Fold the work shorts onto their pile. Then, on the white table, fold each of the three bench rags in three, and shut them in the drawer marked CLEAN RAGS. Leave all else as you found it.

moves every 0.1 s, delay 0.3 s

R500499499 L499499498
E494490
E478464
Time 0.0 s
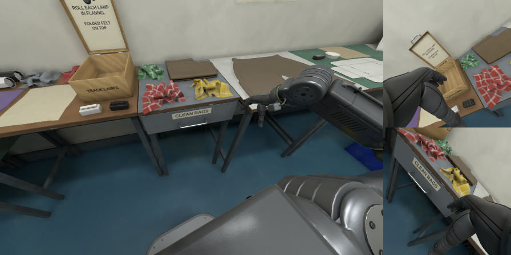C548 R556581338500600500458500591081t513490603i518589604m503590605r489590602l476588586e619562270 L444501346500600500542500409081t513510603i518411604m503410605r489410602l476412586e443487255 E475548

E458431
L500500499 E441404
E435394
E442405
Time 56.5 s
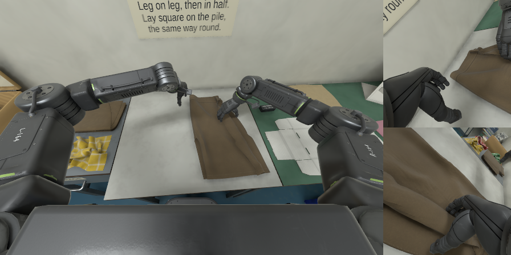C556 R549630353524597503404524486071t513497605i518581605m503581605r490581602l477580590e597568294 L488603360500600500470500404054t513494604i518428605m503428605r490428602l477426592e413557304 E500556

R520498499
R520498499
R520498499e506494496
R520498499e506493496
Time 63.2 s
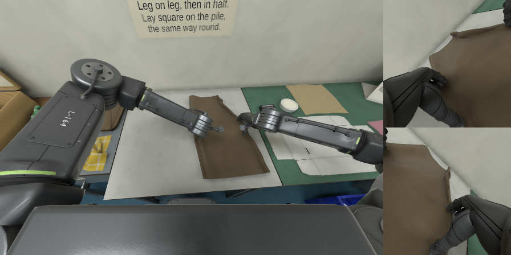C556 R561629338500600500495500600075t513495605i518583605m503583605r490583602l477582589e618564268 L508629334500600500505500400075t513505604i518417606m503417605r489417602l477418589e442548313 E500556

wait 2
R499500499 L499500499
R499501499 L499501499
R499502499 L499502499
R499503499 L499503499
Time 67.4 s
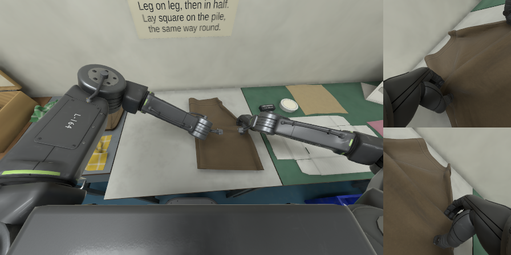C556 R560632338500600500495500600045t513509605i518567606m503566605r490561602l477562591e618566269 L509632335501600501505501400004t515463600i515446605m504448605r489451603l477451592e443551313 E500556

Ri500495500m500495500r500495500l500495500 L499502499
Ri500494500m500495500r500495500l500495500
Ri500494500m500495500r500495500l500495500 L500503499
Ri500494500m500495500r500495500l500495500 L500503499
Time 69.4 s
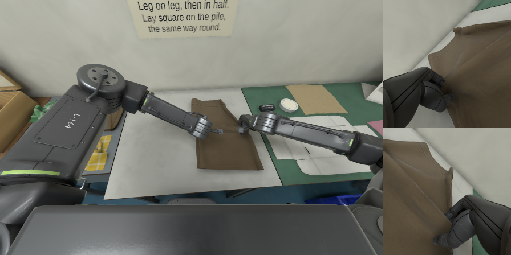C556 R560632338500600500495500600013t513513605i518539604m504539605r490538602l477540592e618566269 L508632334501600501505501400002t517464601i517447606m502451605r489454603l477454592e443551313 E500556

Ri497478487m499488494 Li499527488
Rt506543476i497477486m501486493r500499500 Lm502513494r500503499
Lt502468478
Rt506544475 Lt502467478i499527487m501514494l500501500
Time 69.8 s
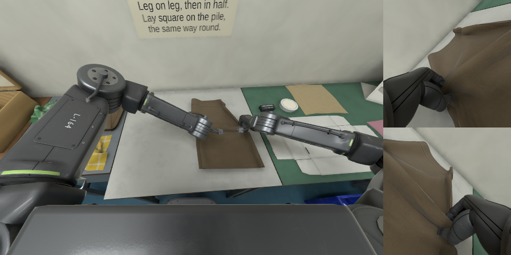C556 R561633338500600500495500600004t513522604i517539604m504540605r489539602l477540592e618566269 L508632335501600501505501400002t517464601i517447606m502451605r489454603l477455592e443551313 E500556

Rt506545475 Lm500514493
Lr500503499
Lt502467477i499528487
hold
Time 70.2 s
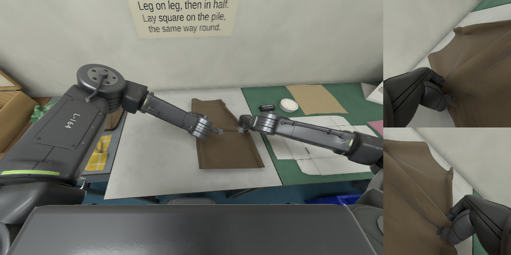C556 R561632338500600500495500600004t513522604i517539604m503539605r489539602l477540592e618566269 L508632335501600501505501400002t517464602i517447606m502452605r489455603l476456592e443551313 E500556

hold
Lr501503499
Ll500501500
Lt503466477
hold
hold
hold
hold
hold
hold
hold
L499502499
L499503499
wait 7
R501498500 L499498500
R501493500 L499493499500499501500
R501484500501500500500 L498485499501499501500
R501476500502500500500 L498478499
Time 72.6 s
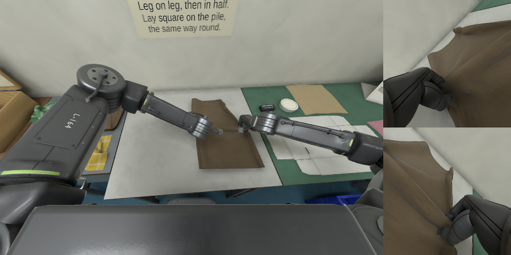C556 R561632338500600500495500600004t513522604i518539604m503539605r489539602l477540592e618566269 L508632334501600501505501400002t517464602i517448606m501452605r489456603l476457592e443551313 E500556

R500470499503500500500e502493497 L498472499502500500500e497480500
R500468500503500500500e504488496 L498469499503500500500e501472499
R500468500504500500500 L499469499503500501500e504468499
R500469501504500500500 L499469500504500501500e504469498
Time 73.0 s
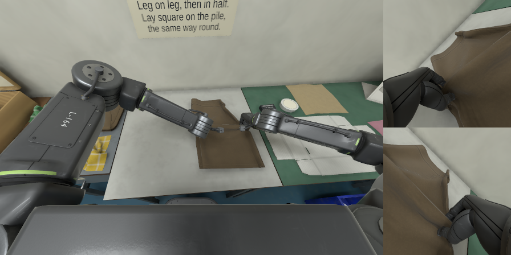C556 R561626338500600502495498600004t513523604i518539605m503539606r489539603l477540592e619563267 L508626334500600502505502400001t517464602i517448606m501452605r489456603l476457592e442547313 E500556

R500469502505500500500i496476485 L499469500505500501500e507466496
R499469502505500500500 L499469500505500500500e506466495
R499468502505500500500 L499469499505500500500e505467494
R499469502505500501500 L499469500505500500500e505468493
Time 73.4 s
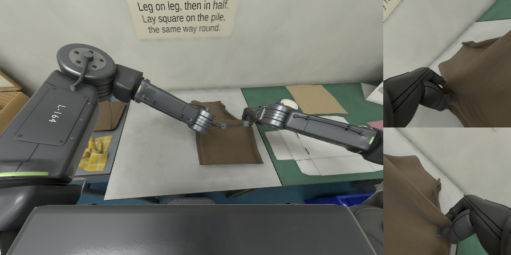C556 R561617339500600506495494600004t513523604i518539605m503540606r489539603l477540592e620560266 L508617334499600506505506400001t517464602i517448606m501452605r489456603l476457592e443538312 E500556

R499474502505500500500 L499474499505500500500e508470492
R499480501 L499479500e506476493
R499487500502500500500 Li499528486e505484495
L499493500501499500500
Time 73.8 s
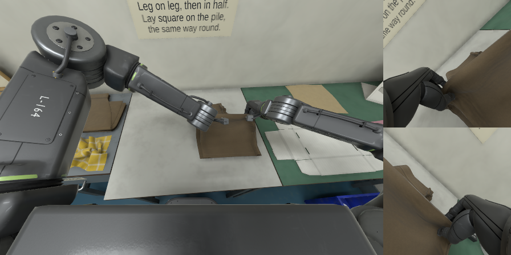C556 R561608340500599512495488599004t513523604i518539605m503540606r489539603l477540592e621557264 L508607335499599511505511401001t517463602i517448606m501452605r489456603l476457592e445527310 E500556

hold
Lm504514494
hold
hold
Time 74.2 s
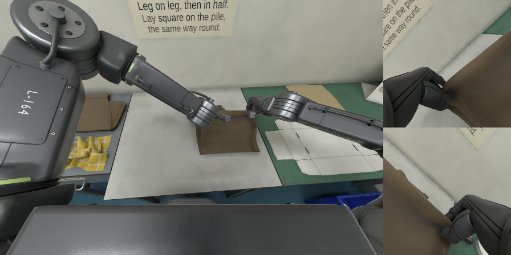C556 R561604340500599513495487599004t513523604i518539605m503540606r489539603l477540592e622556264 L508604335499599513505513401001t517463602i517448606m501452605r489456603l476457592e446522309 E500556

hold
R499498499 L498498498
R499494499e500495501 L499494499e500496500
R499487499e500488501 L499487499e500489500
R499479499e500481500 L499479499e500481500
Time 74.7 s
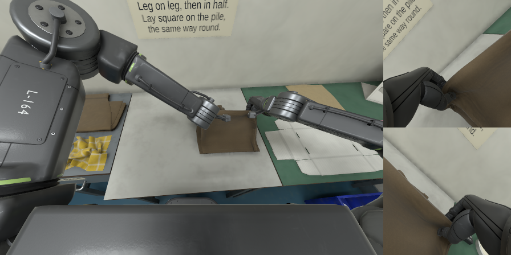C556 R561604340499599513495487599004t513523604i518539605m503540606r489539603l477540592e622556264 L508604335499599513505513401001t520464602i518448606m508452606r489457603l476457592e446522309 E500556

R499472499e500475500 L499472499e499475500
R499466499e500471500 L499467498e499470499
R499467499e500471500 L499467499e499471500
R499467499e500470500 L499467499e499470500
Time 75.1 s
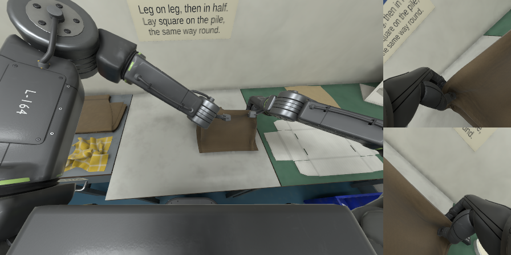C556 R561604340499599513495487599004t513523604i518539605m503540606r489539603l477540592e622556264 L508604335499599513505513401001t520464602i518448606m508452606r489457603l476457592e446522308 E500556

R499468499e500470500 L499468499e499470500
R499470499e500470500 L498470499e500471500
R499470498e500471500 L498471499e500472500
R499471498e500472500 L499471499e500472500
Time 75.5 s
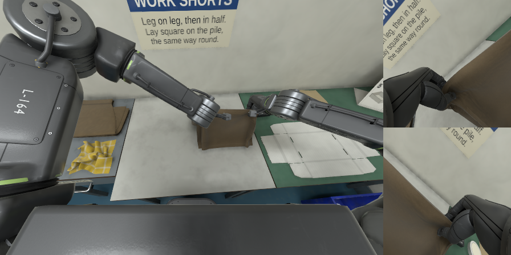C556 R561603340499599514495486599004t513523604i518539605m503540606r489539603l477540592e622556264 L508603335499599513505513401001t520464602i518448606m508452606r489457603l476457592e445521308 E500556

R499471499e500472500 L499471499e501473500
R499470499e500472500 L499470498e500472500
R499470499e500472500 L499471498e500472500
R499471499e500472500 L499472498e500473500
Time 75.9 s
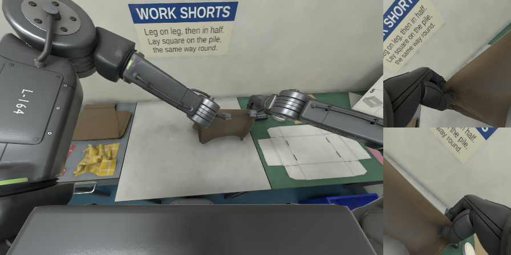C556 R561603340499599513495487599004t513523604i518539605m503540606r489539603l477540592e622556264 L508602335499599513505513401001t520464602i518448606m508452606r489457603l476457592e445521308 E500556

R499472499e500473500 L499473499e500474500
R499473499e500474500 L499473499e500475500
R499477499e500475500 L499476499e501477501
R499483498e499479501 L498482499e502481502
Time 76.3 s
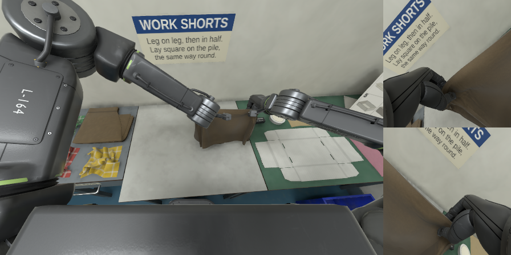C556 R561602340499599514495486599004t513523604i518539605m503540606r489539603l477540592e622556264 L508602335499599513505513401001t520464602i518448606m508452606r489457603l476457592e445521308 E500556

R499490498
hold
hold
hold
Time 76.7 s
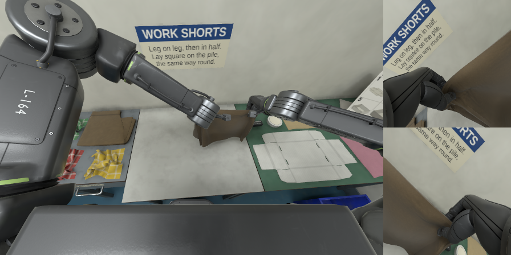C556 R561604340499599513495487599004t513523604i518539605m503540606r489539603l477540592e622556264 L508604335499599513506513401001t520464602i518448606m508452606r489457603l476457592e446522309 E500556

hold
hold
hold
hold
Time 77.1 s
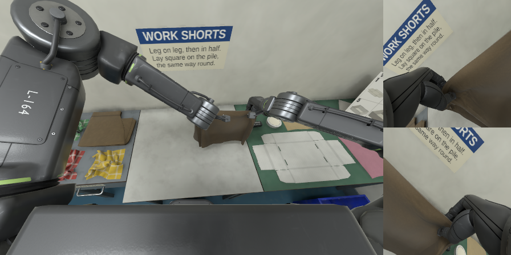C556 R561605340499599513495487599004t513523604i518539605m503540606r489539603l477540592e622557264 L508605335499599513505513401001t520464602i518448606m508452606r489457603l476457592e446523308 E500556

hold
hold
hold
hold
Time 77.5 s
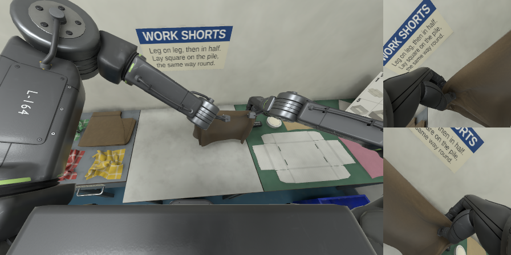C556 R561605340499599513495487599004t513523604i518539605m503540606r489539603l477540592e622557264 L508604335499599513505513401001t520464602i518448606m508452606r489457603l476457592e446523309 E500556

hold
hold
hold
hold
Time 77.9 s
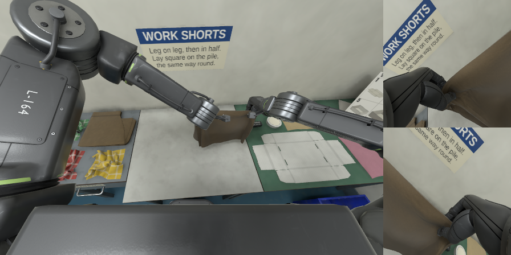C556 R561605340499599513495487599004t513523604i518539605m503540606r489539603l477540592e622557264 L508604335499599513505513401001t520464602i518448606m508452606r489457603l476457592e446523309 E500556

hold
hold
hold
hold
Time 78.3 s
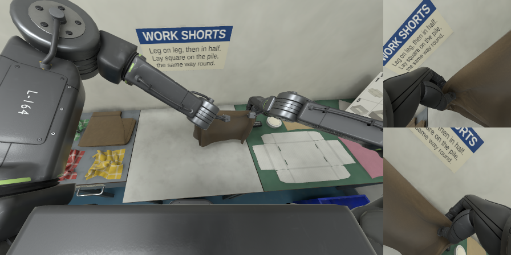C556 R561605340499599513495487599004t513523604i518539605m503540606r489539603l477540592e622557264 L508604335499599513505513401001t520464602i518448606m508452606r489457603l476457592e446523308 E500556

hold
B499500500
B491502502
B477505505
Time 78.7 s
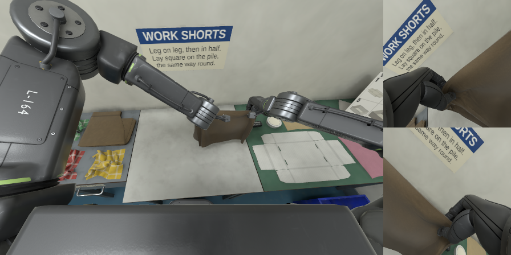C556 R561605340499599513495487599004t513523604i518539605m503540606r489539603l477540592e622557264 L508604335499599513505513401001t520464602i518448606m508452606r489457603l476457592e446523309 E500556

B463508509
B452510511
B447512511
B449511511
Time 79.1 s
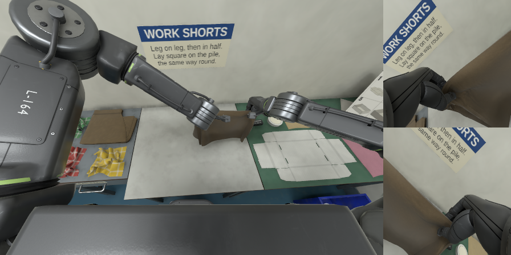C557 R560605338499599513495487599004t513523604i518539605m503540606r489539603l477540592e621556260 L507605333499599513505513401001t520464602i518448606m508452606r489457603l476457592e445522305 E500556

B458509509
B472506506
B488503503
B498504501
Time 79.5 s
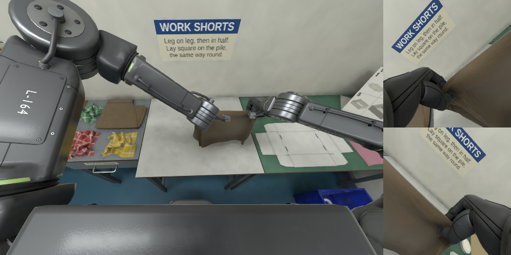C556 R561604341500599514495486599004t513523604i518539605m503540606r489539603l477540592e623557266 L508604336499599514505514401001t519464602i518448606m508452606r489457603l476457592e447523311 E500556

B501510500
B501519500
B500528500
B499537500
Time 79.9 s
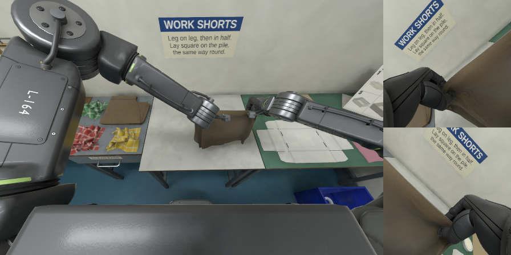C556 R560605340499599513495487599004t513523604i518539605m503540606r489539603l477540592e620557264 L507605335499599513505513401001t519464602i518448606m508452606r489457603l476457592e444523308 E500556

B499544501
Ri496476485 B500550501
R500500501 B500555501
B500560500
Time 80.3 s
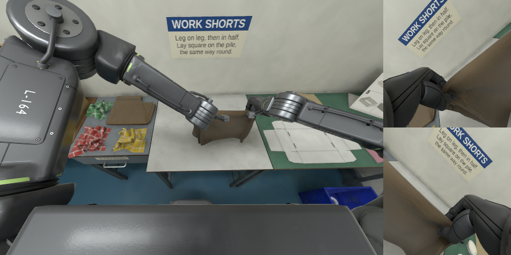C556 R560604340499599514495486599004t513523604i518539605m503540606r489539603l477540592e621557265 L507604335499599513505513401001t519464602i518448606m508452606r489457603l476457592e444522309 E500556

B500564500
B500567501
B500570501
B500571501
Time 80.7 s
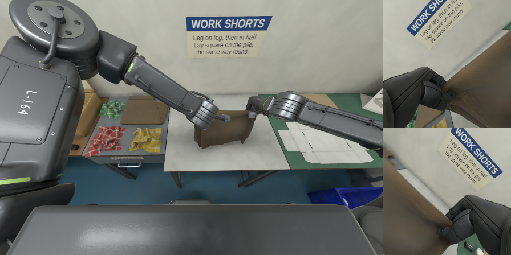C556 R560605340499599513495487599004t513523604i518539605m503540606r489539603l477540592e621557264 L507605335499599513505513401001t519464602i518448606m508452606r489457603l476457592e445522308 E500556

B500571501
B500570501
B500569500
B500566500
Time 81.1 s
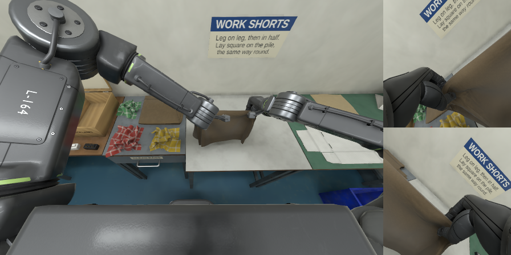C556 R561605340500599513495487599004t513523604i518539605m503540606r489539603l477540592e622557264 L508604335499599513505513401001t519464602i518448606m508452606r489457603l476457592e446523309 E500556

B500562501
B500557501
B500551501
B500545500
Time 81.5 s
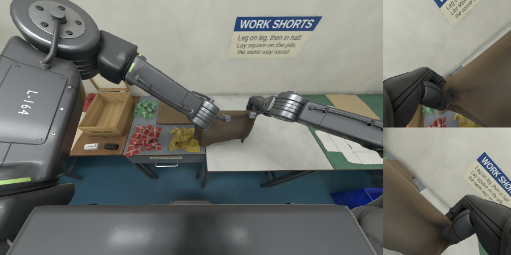C556 R561604340500599513495487599004t513523604i518539605m503540606r489539603l477540592e622557264 L508604335499599513505513401001t519464602i518448606m508452606r489457603l476457592e446523309 E500556

B500538500
B500530500
B500522501
B500514500
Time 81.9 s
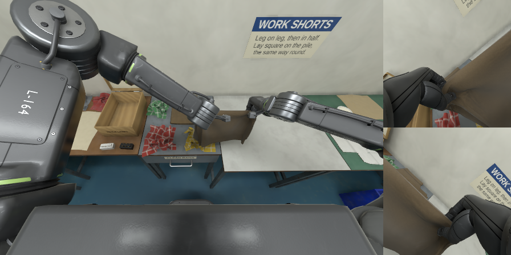C556 R561604340500599513495487599004t513523604i518539605m503540606r489539603l477540592e623556264 L508604335499599513505513401001t519464602i518448606m508452606r489457603l476457592e447523308 E500556

L502499499 B501506500
B507502500
B518504500
B530507500
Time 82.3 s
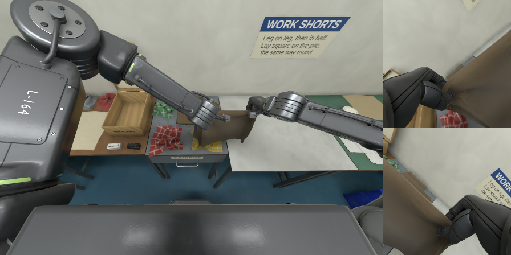C556 R561604340500599514495487599004t513523604i518539605m503540606r489539603l477540592e623557264 L508604335499599513505513401001t519464602i518448606m508452606r489457603l476457592e447523309 E500556

B540510501
B545511501
B544511501
B539510500
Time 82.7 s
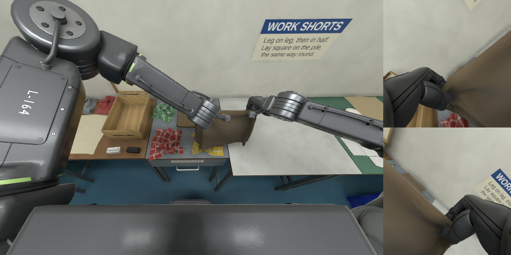C556 R560604341499599514495486599004t513523604i518539605m503540606r489539603l477540592e620557266 L507604336499599513505514401001t519464602i518448606m508452606r489457603l476457592e445523310 E500556

B531508500
B519505500
hold
hold
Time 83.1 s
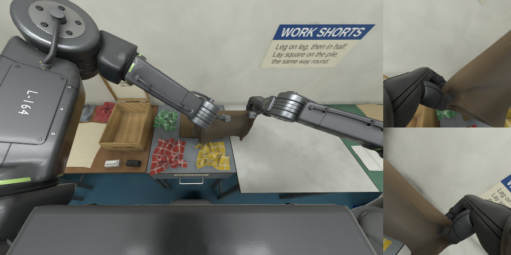C557 R561605339500599513495487599004t513523604i518539605m503540606r489539603l477540592e622556262 L508605334499599513505513401001t519464602i518448606m508452606r489457603l476457592e446522307 E500556

hold
hold
hold
hold
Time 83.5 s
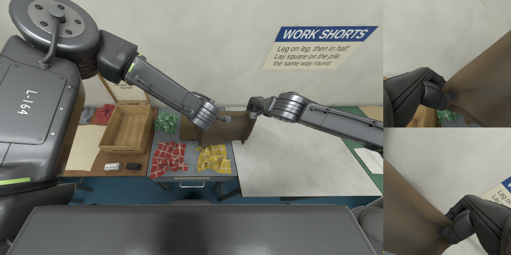C556 R561604340499599514495486599004t513523604i518540605m503540606r489539603l477540592e622556264 L508604335499599513505514401001t519464602i518448606m508452606r489457603l476457592e446522309 E500556

hold
hold
hold
hold
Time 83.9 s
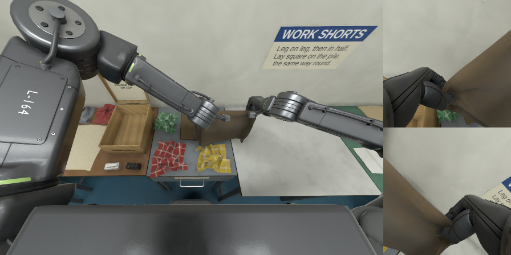C556 R561605340499599513495487599004t513523604i518540605m503540606r489539603l477540592e622556263 L508605335499599513505513401001t519464602i518448606m508452606r489457603l476457592e446523308 E500556

hold
hold
hold
hold
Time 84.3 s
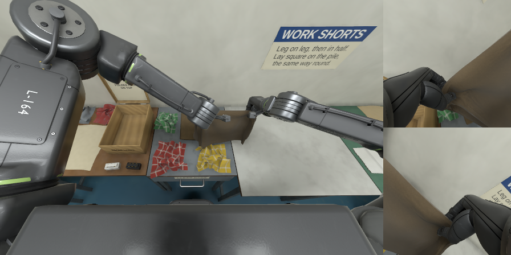C556 R561605340499599514495486599004t513523604i518540605m503540606r489539603l477540592e622557264 L508604335499599513505513401001t519464602i518448606m508452606r489457603l476457592e446523309 E500556

hold
hold
hold
hold
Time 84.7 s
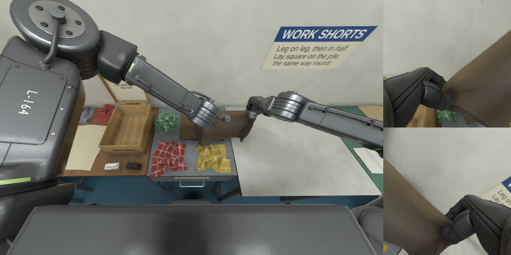C556 R561605340499599513495487599004t513523604i518540605m503540606r489539603l477540592e622556264 L508604335499599513505513401001t519464602i518448606m508452606r489457603l476457592e446523308 E500556

hold
hold
hold
hold
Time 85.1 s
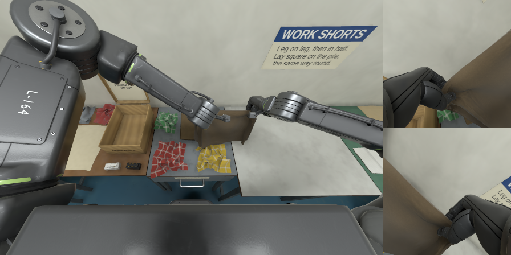C556 R561605340499599513495487599004t513523604i518540605m503540606r489539603l477540592e622557264 L508604335499599513505513401001t519464602i518448606m508452606r489457603l476457592e446523308 E500556

hold
hold
hold
hold
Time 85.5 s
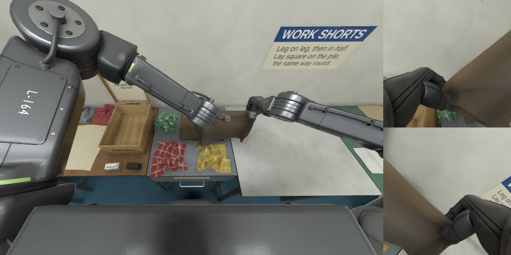C556 R561605340499599513495487599004t513523604i518539605m503540606r489539603l477540592e622557264 L508604335499599513505513401001t519464602i518448606m508452606r489457603l476457592e446523308 E500556

hold
hold
hold
hold
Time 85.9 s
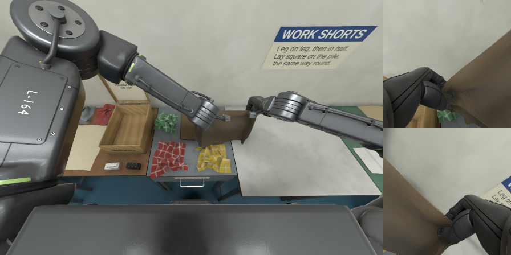C556 R561605340499599513495487599004t513523604i518539605m503540606r489539603l477540592e622557264 L508604335499599513505513401001t519464602i518448606m508452606r489457603l476457592e446523309 E500556

hold
hold
hold
hold
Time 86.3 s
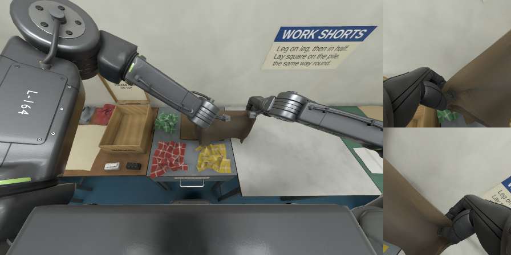C556 R561605340499599513495487599004t513523604i518540605m503540606r489539603l477540592e622557264 L508604335499599513505513401001t519464602i518448606m508452606r489457603l476457592e446523308 E500556

hold
hold
hold
hold
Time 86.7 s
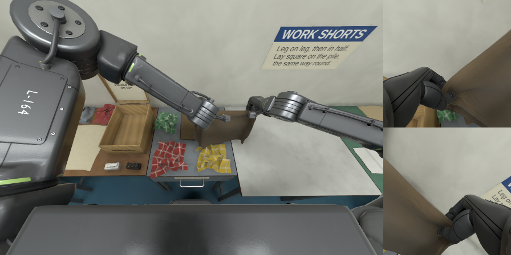C556 R561605340499599513495487599004t513523604i518540605m503540606r489539603l477540592e622557264 L508604335499599513505513401001t519464602i518448606m508452606r489457603l476457592e446523309 E500556

hold
hold
hold
hold
